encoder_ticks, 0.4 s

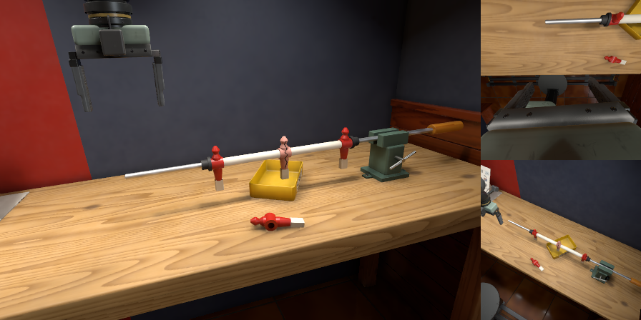R joints -4 4 -28 102 5 74 150, 434 -156 322, 3 3 -100, 7 -100 -3, 110. Torso joints 480. Base. Camera -100 -237 383, 92 -20 -35, -24 -97 -7
2003,2097,1724,3207,2103,2885,3754,110,480,0,0,2048

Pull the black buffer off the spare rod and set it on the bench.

2004,2102,1730,3209,2091,2867,3683,70,480,0,0,2048
